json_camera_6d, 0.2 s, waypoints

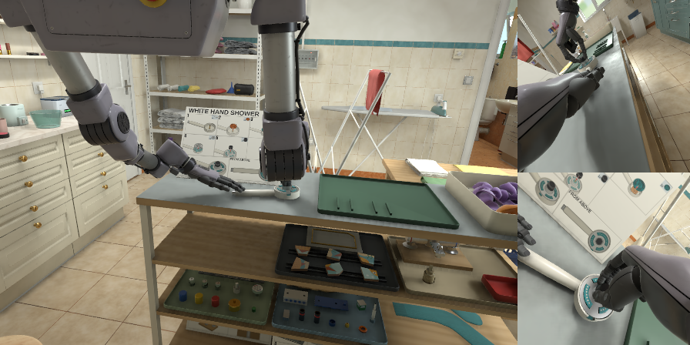R 91 30 1140, -3 94 33, -4 -33 94, 16, tips 17 31 123, 21 58 124, 5 66 125, -12 43 55, -28 40 51. L -155 99 1123, 18 95 27, -98 20 -5, 30, tips 55 -104 74, 30 -143 97, 5 -153 102, -20 -144 98, -44 -120 88. Base. Camera 459, 3 -94 -33
{"right": {"position": [0.091, 0.030, 1.140], "rotation": [-0.999, -0.015, -0.049, -0.041, -0.334, 0.942], "gripper": 0.016, "thumb": [0.017, 0.031, 0.123], "index": [0.021, 0.058, 0.124], "middle": [0.005, 0.066, 0.125], "ring": [-0.012, 0.043, 0.055], "little": [-0.028, 0.040, 0.051]}, "left": {"position": [-0.155, 0.099, 1.123], "rotation": [0.102, 0.256, -0.961, -0.978, 0.201, -0.050], "gripper": 0.030, "thumb": [0.055, -0.104, 0.074], "index": [0.030, -0.143, 0.097], "middle": [0.005, -0.153, 0.102], "ring": [-0.020, -0.144, 0.098], "little": [-0.044, -0.120, 0.088]}, "base": [0.000, 0.000, 0.000]}

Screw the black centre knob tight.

{"right": {"position": [0.089, 0.030, 1.139], "rotation": [-0.999, -0.008, -0.052, -0.047, -0.333, 0.942], "gripper": 0.001, "thumb": [0.014, 0.048, 0.118], "index": [0.021, 0.056, 0.123], "middle": [0.005, 0.052, 0.119], "ring": [-0.012, 0.043, 0.056], "little": [-0.027, 0.040, 0.051]}, "left": {"position": [-0.158, 0.105, 1.123], "rotation": [0.104, 0.250, -0.963, -0.983, 0.172, -0.062], "gripper": 0.014, "thumb": [0.056, -0.104, 0.074], "index": [0.030, -0.143, 0.097], "middle": [0.004, -0.137, 0.117], "ring": [-0.020, -0.144, 0.098], "little": [-0.044, -0.122, 0.085]}, "base": [0.000, 0.000, 0.000]}
